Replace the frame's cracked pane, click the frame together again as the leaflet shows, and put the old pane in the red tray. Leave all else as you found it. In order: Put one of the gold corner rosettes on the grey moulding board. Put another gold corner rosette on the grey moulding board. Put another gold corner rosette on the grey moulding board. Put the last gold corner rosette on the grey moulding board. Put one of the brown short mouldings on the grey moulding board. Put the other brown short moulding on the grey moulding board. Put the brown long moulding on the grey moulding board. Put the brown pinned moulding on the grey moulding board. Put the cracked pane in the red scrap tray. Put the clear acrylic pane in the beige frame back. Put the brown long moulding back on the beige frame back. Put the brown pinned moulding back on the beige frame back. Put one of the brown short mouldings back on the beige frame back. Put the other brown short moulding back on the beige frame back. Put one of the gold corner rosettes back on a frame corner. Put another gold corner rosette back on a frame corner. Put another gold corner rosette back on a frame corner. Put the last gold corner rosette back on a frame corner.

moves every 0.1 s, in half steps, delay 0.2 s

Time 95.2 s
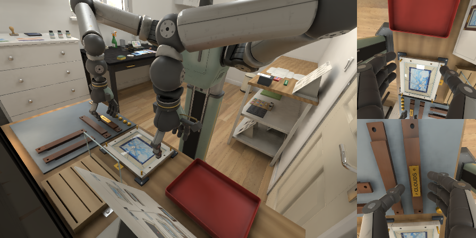C533 R423605413500600501560500580045t500468645i523530647m500530647r477529646e394502471 L503584347510598514441518421079t500553645i523457647m500456647r477455647e566488337

R559486417511500492500e537490390 Lt500490500i500512500m500512500r500512500
R566496409513500491500e546500384 Lt500490500i500510500m500511500r500512500
R565500412513500491500e552508390 Lt500490500i500505500m500505500r500505500
R565498412510500490500e558512395 Lt500490500i500504500m500504500r500505500
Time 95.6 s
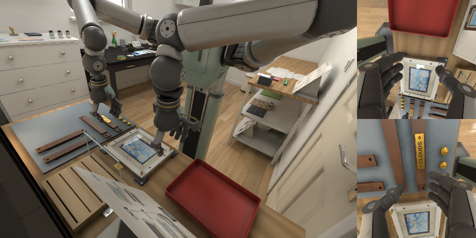C533 R433601399505600508559491580046t500468645i523531647m500531647r477530646e399499457 L503584347510598514441518421059t500545645i523469647m500468647r477467647e566488337

R564498413510500490500e564516400 Lt500489500r500503500
R563502416510500490500e572518405 Lt500495500i500501500r500501500
R552510429507502493500 Lt500494499i500505499m500505499r500505499
R539518445507502495500 Lt500499500i500501500m500501500r500501500
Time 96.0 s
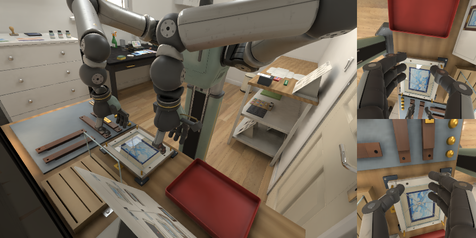C533 R447601379512598517558479579046t500468645i523531647m500531647r477530646e412501434 L503584347510598514441517421044t500535645i523473647m500473647r477473647e566488337

R522522472 Lt500496500
R507518495 Lt500495499i500501499m500501499r500502499
R498508504 Lt500486496i500506498m500506498r500507498
Lt500498500i500499500m500499500r500499500
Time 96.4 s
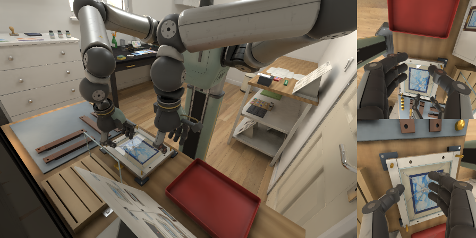C533 R455605369515596522558474577046t500468645i523531647m500531647r477530646e423506420 L503584347510598514441517421039t500531645i523475647m500475647r477475647e566488337

R500500503 Lt500500501
hold
hold
hold
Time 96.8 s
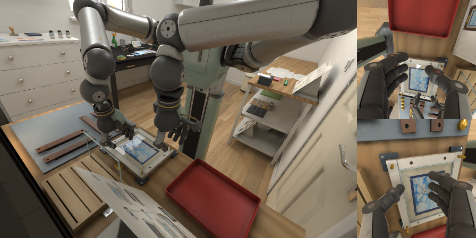C533 R454606369515597521558474577046t500468645i523531647m500531647r477530646e423507420 L503584347510598514441517421033t500526644i523476646m500476646r477475646e566488337

R498504504t500503500i500496499m500496499r500497500 Li500499500
R497508502t500505500i500494499m500494499r500496500
R497510502r500496500
R500510503t500505500i500495500m500495500r500496500
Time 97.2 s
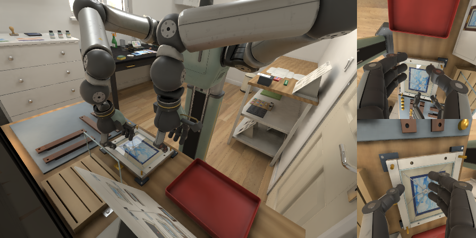C533 R454607369515597521558474577043t500468645i523529647m500529647r477529646e423507420 L503584347510598514441517421035t500528645i523474646m500475647r477474647e566488337

R500510503t500505500i500496500m500496500r500496500
R500510503t500501500i500501500m500501500r500500501
R502506503t500505499i500498500m500498500r500498500
R505502507t500511497i500495499m500495499r500495499
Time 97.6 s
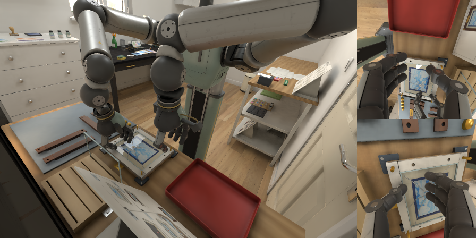C533 R454610369515597521558474577032t500474645i523524646m500523646r477524646e423508420 L503584347510598514441517421035t500528645i523474646m500475647r477474647e566488337

R506502508t500516495i500491498m500491498r500491498
Rt500515495i500491498m500491498r500491498
R498492501t500494502i500502501m500502501r500501501 L500498503
R495486496
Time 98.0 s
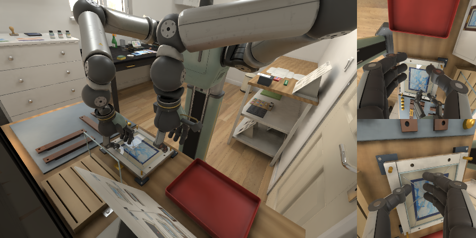C533 R454610370515597521558474577016t500485642i523518645m500518645r477519645e423509420 L503584347510598514441517421035t500528645i523474646m500475647r477474647e566488337

R491490491
R491498491t500494502
R494504495
R500508500r500501500
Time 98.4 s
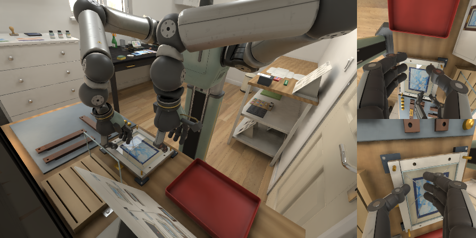C533 R453609368515597521558474577026t500477644i523521646m500521646r477521647e424508419 L503584347510598514441517421035t500528645i523474646m500475647r477474647e566488337

R502506503
R503502508
R504502509
R505502511
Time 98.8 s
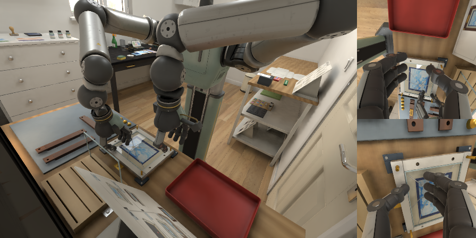C533 R453610368515597521558474577027t500477644i523522646m500522646r477522647e424509419 L503584347510598514441517421035t500528645i523474646m500475647r477474647e566488337

R505502511t500499501
R505502511
R506502508
R506502508t500499500
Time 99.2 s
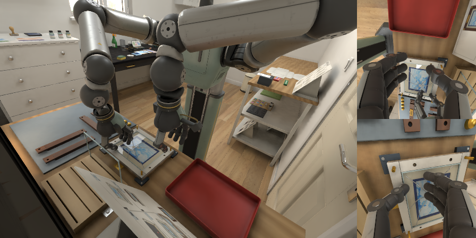C533 R454610369515597521558475577027t500477645i523522646m500522646r477522647e423509420 L503584347510598514441517421035t500528645i523474646m500475647r477474647e566488337

R504502509
R504502509
hold
hold
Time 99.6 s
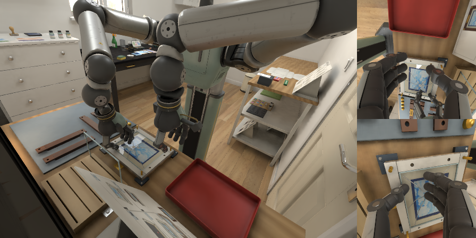C533 R454610370515597520558475577027t500477645i523522646m500522646r477522647e422509420 L503584347510598514441517421035t500528645i523474646m500475647r477474647e566488337

Rt500499501
R501502504
hold
R498496501
R493490497
R490490490
R489494488
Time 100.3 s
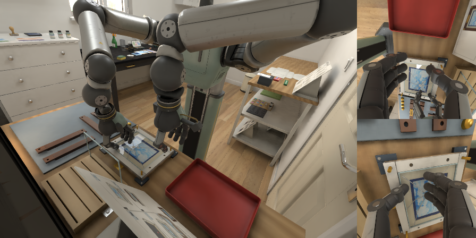C533 R454609370515597521558474577028t500476645i523522646m500522646r477522647e422509420 L503584347510598514441517421035t500528645i523474646m500475647r477474647e566488337

R493504493t500501499
R497510500
R501510504
R503506508
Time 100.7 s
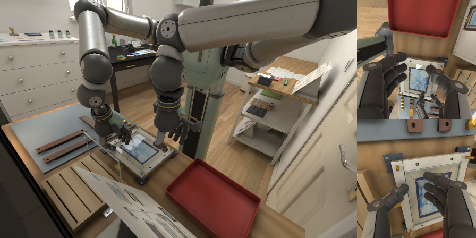C533 R452609368515597521558474577028t500476645i523522646m500522646r477522647e424509419 L503584347510598514441517421035t500528645i523474646m500475647r477474647e566488337

R505504511t500499501
R506504513
R507504510
R507504510t500498501
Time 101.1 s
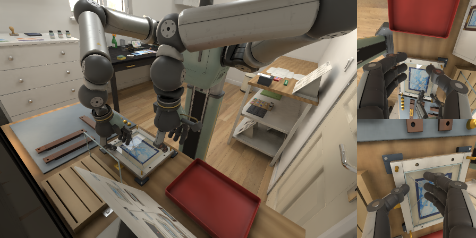C533 R453610368515597520558475577027t500477644i523522646m500522646r477522647e423509420 L503584347510598514441517421035t500528645i523474646m500475647r477474647e566488337

R506504513
R505502511
R505502511
R505504511t500501500
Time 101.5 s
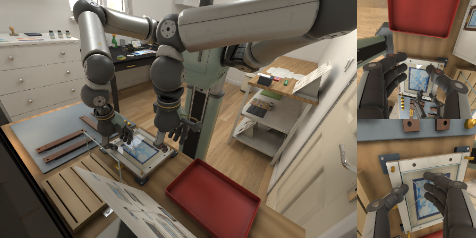C533 R454610369515597520558475577029t500475645i523522646m500522646r477522647e422509420 L503584347510598514441518421035t500528645i523474646m500475647r477474647e566488337

Rt500502500
Rt500503500
Rt500504500
hold
Rt500505499
hold
Rt500505499
